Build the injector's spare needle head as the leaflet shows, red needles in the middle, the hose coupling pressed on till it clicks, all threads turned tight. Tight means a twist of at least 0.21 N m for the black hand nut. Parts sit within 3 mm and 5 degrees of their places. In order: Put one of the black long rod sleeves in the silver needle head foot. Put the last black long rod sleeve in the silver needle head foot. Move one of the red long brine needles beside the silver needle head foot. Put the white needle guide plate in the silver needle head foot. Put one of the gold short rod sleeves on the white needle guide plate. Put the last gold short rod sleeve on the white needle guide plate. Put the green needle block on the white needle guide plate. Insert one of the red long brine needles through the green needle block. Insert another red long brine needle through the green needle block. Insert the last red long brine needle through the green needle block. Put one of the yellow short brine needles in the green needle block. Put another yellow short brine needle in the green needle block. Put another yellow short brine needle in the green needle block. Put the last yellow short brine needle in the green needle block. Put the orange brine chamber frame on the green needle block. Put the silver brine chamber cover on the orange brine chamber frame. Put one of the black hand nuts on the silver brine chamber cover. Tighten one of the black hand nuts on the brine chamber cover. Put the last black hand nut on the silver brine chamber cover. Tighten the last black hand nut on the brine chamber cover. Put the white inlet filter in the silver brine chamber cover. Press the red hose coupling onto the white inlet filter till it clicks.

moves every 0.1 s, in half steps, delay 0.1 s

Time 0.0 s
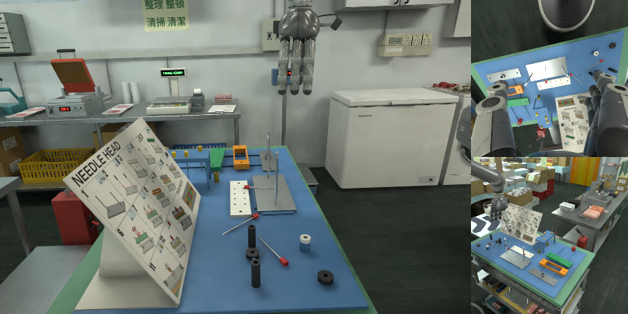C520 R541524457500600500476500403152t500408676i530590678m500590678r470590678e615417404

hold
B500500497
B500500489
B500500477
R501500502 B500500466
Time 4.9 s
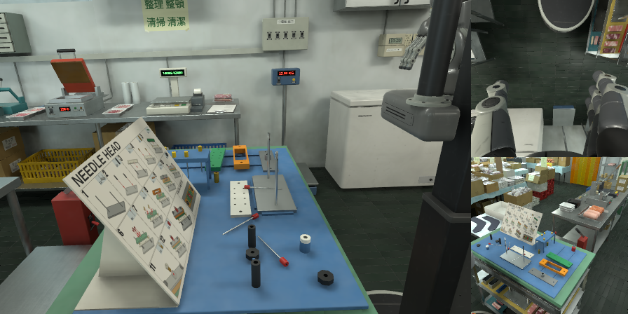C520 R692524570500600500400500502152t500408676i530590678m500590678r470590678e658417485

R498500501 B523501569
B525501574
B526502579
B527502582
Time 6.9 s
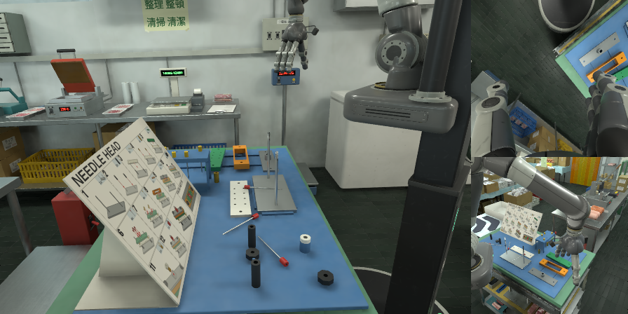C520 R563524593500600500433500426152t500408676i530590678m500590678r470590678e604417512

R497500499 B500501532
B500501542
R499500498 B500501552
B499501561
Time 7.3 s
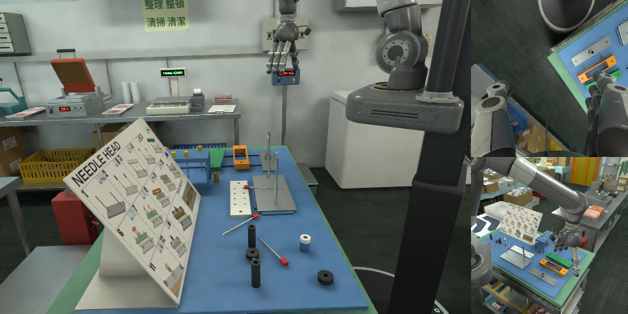C520 R551524585500600500441500419152t500408676i530590678m500590678r470590678e601417509

R499500498 B499501568
B500501573
R499500498 B500501575
B500501576
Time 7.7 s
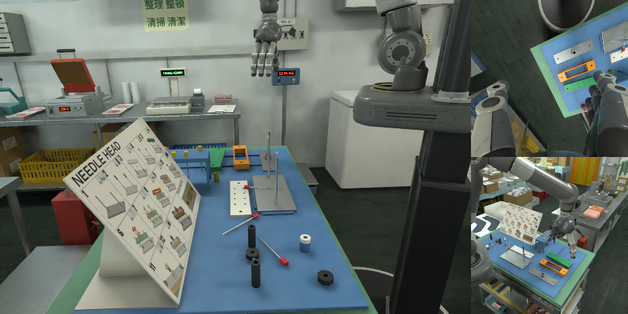C520 R530524565500600500460500408152t500408676i530590678m500590678r470590678e596417502

B500501576
B500501574
B499501569
B499501563
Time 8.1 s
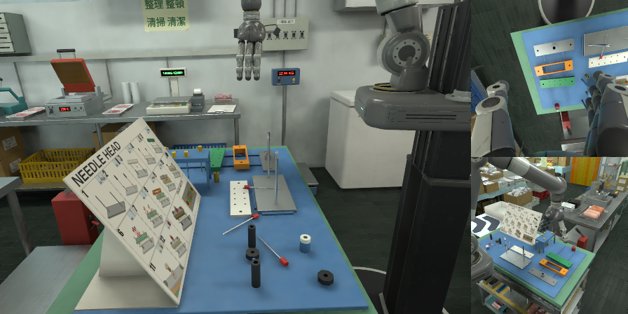C520 R513524539500600500482500402152t500408676i530590678m500590678r470590678e591417492

B499501555
B500501546
R499500503 B500501535
B499501523
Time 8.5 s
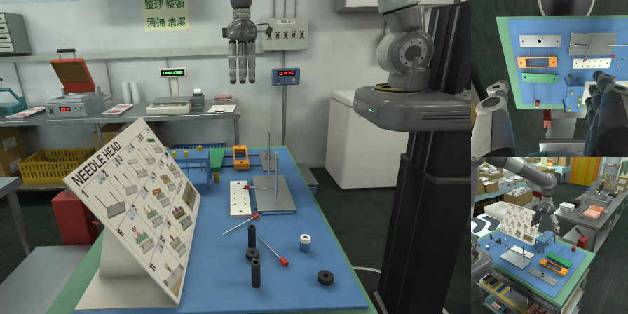C520 R505524518500600500497500400152t500408676i530590678m500590678r470590678e589417484

B499501512
R502498503
hold
hold
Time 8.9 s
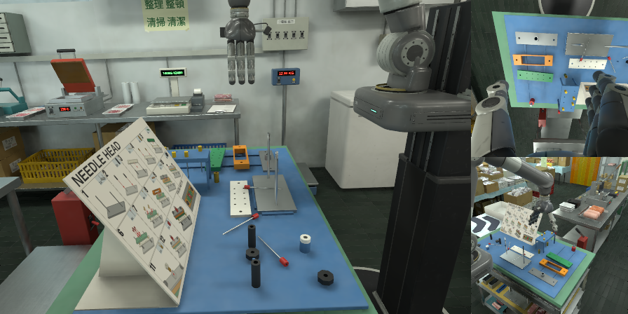C520 R504524515500600500501500400152t500408676i530590678m500590678r470590678e589417482

hold
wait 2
Ri500501500r500501500 B500500500
Ri500507497r500507497
Ri500517491r500517491
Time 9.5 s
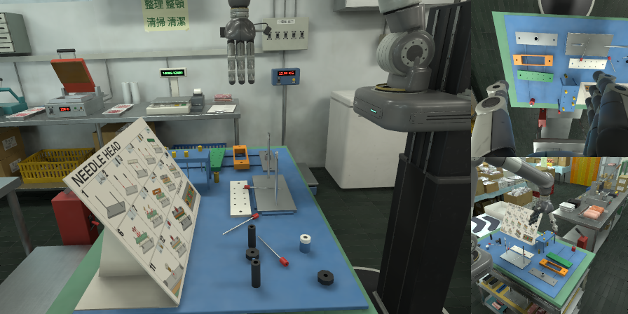C520 R504524515500600500501500400152t500408676i530591678m500590678r470591678e589417482

Ri500522487r500522487
Ri500517490r500517490
Ri500516489r500516489
Ri500511492r500511492
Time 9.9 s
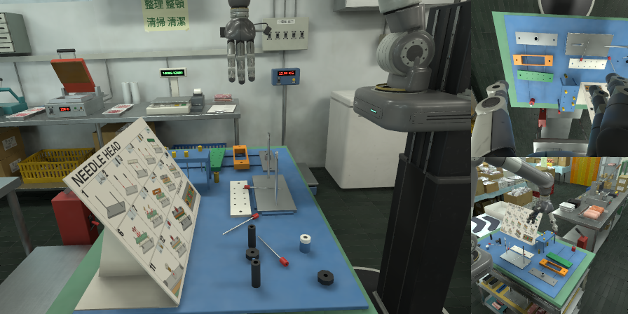C520 R504524515500600500501500400152t500407676i530611667m500590678r470611667e589417482

Ri500510492r500510492
hold
R499500496t500505500m500495500
R501500480501506502500t500512500m500488500
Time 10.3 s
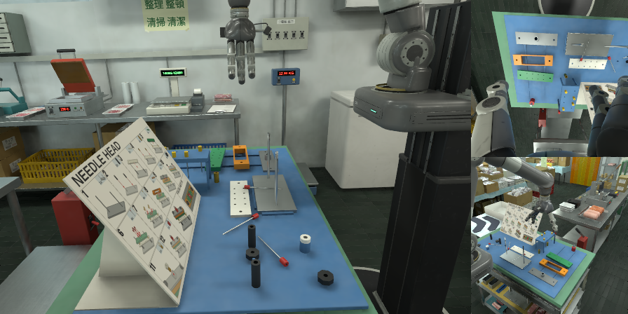C520 R504524515500600500501500400152t500407676i530624658m500590678r470624658e589417482

R502500456501512504500t500511500m500489500
R504498420500520507500t500510499m500490499
R504498391501528509500t500508499m500490499
R505500374502534511500t500507500m500489500
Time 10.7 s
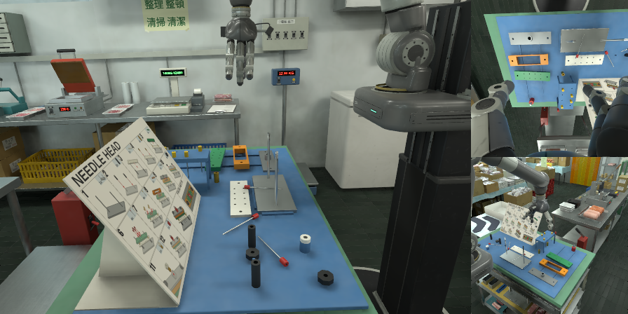C520 R504524505497600500491500400134t500420676i530625657m500577678r470625657e593415480

R504500370502534511500t500507500m500488500
R505500371503534512500t500507500m500488500
R504500370503534512500t500507500m500488500
R504500370504534509500t500508500m500488500
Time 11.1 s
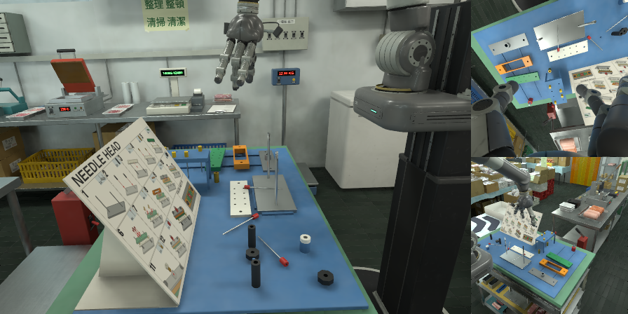C520 R505524477489599505466501406111t500428676i530625657m500562678r470625657e602413476

R503500368504534509500t500508499m500488500
R501502369504534509500t500509500m500488500
R504506372505534511500t500509500m500488500
R505520381507534510500t500510500m500488500
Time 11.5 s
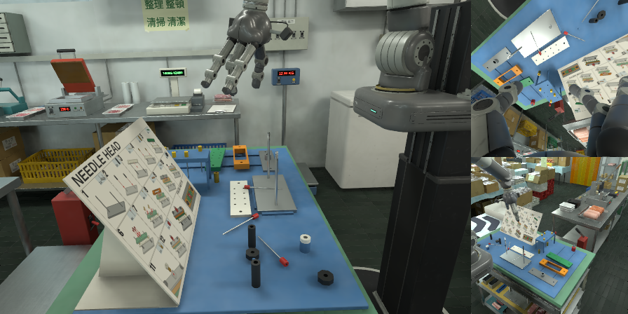C520 R505524448484598513442501418087t500437676i530625657m500548678r470625657e600414470

R503538392508534509500t500510500m500488500
R500560406507534507500t500510500m500488500
R500582421507534507500t500511500m500488500
R502600434507534507500t500512500m500495500
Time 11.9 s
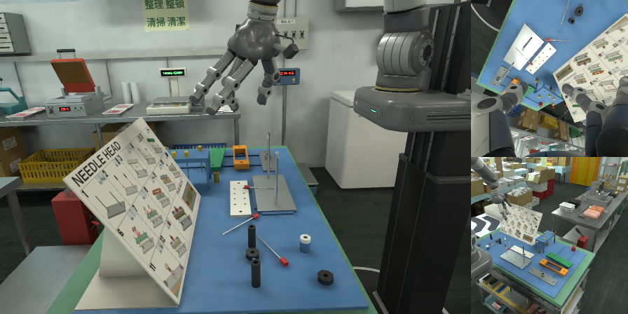C520 R506532425482596523423501437062t500448676i530625657m500533678r470625657e590419457

R500612440508534509500t500512500m500495500e445558407
R500618442509534506500t500512500m500497500
R501618444509534506500t500512500
R500616447509532506500t500513500
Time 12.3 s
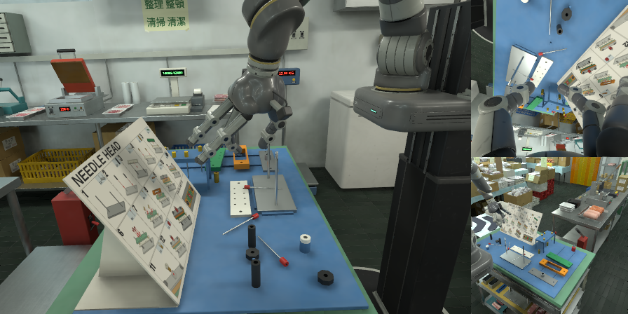C520 R506555411486593535409501459041t500461676i530625657m500526678r470625657e576432437

R500608450509530503500t500504499i500499501m500493498r500499501
R500594457507526503500t500510497i500494505m500482494r500494505
R499574467505520504500t500504499i500499500m500496499r500499501
R501548480504514502500t500510498i500496503m500492498r500496503
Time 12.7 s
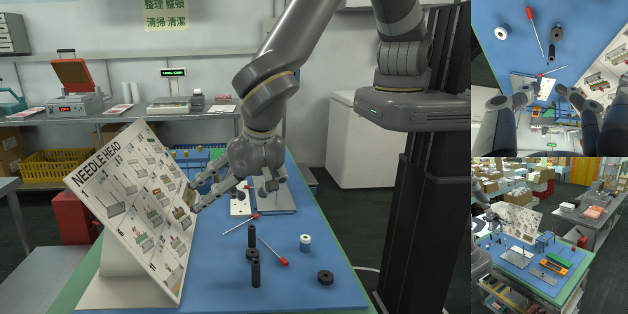C520 R506579399493589545402501482023t500471675i530623658m500517676r470623658e567453419

R501528487501508502500t500500501i500504497m500511503r500503497
hold
R498502501
Rt500498501m500504501
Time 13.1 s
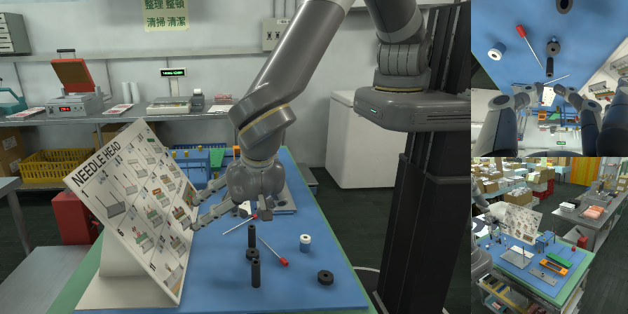C520 R506587396495588547401500490021t500476675i530625657m500520677r470623658e565461414

hold
hold
hold
hold
R500508500
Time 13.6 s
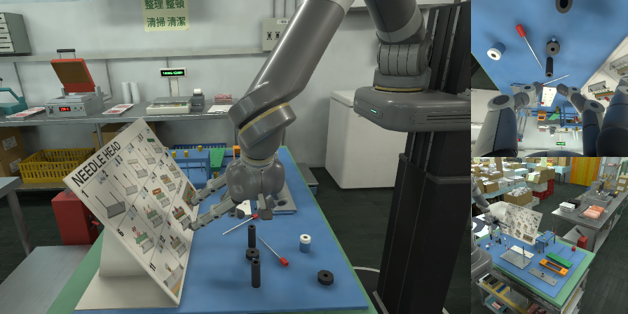C520 R506586396495588547401500489027t500474676i530625657m500524678r470625657e565460414

R500518500
R499530503
R499536503500502500500
R501534502
